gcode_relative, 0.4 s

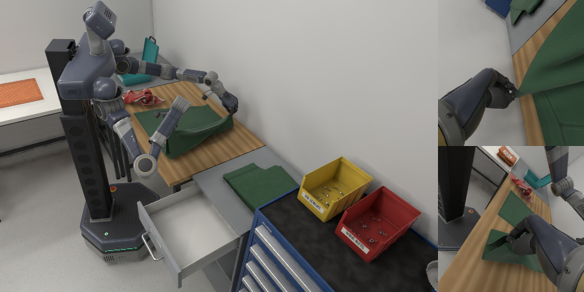R 323 -116 968, 0 0 -100, -34 94 0, 0, tips 10 53 118, 18 53 124, 1 62 127, -13 52 122, -27 54 109. L 687 117 910, 28 25 -93, -67 74 0, 0, tips 16 -48 122, 23 -58 127, 4 -51 124, -12 -49 122, -28 -51 109. Base. Camera 309 -1314 1857, 17 75 -63, 98 -16 8

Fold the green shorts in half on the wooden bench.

T1 G91 G1 X-16.0 Y37.0 Z27.6
T2 G91 G1 X-10.1 Y23.2 Z16.7 A0.0 B0.0 C-0.5 S0.0
